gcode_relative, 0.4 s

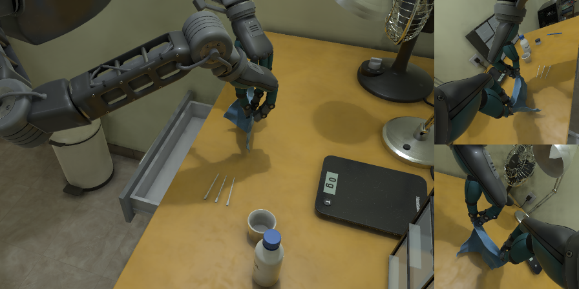R 631 -95 1037, -3 1 -100, 67 74 -1, 0, tips 15 39 125, 21 53 126, 3 52 125, -12 47 122. L 580 -3 1038, -1 -1 -100, -89 46 0, 0, tips 16 -41 125, 22 -53 127, 4 -51 125, -12 -47 121. Base. Camera 865 -679 1561, -34 62 -71, 88 48 0

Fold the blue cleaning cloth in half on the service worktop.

T1 G91 G1 X32.2 Y1.0 Z-28.2 A0.0 B0.0 C-1.9 S0.0
T2 G91 G1 X36.5 Y4.0 Z-28.4 A-0.2 B-0.1 C-1.7 S0.0
